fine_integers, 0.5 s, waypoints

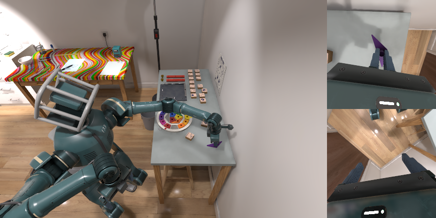R 398 -124 282, 0 0 -100, 0 100 0, 110. L 618 426 73, 18 6 -98, 31 -95 0, 12. Base. Camera 697 -232 967, -40 59 -70, 85 53 -4
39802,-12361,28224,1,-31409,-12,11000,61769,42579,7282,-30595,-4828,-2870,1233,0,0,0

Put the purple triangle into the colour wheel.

39782,-12346,28238,-2,-31415,-5,11000,49830,45196,7762,-31009,3785,-3351,0,-20,25,0
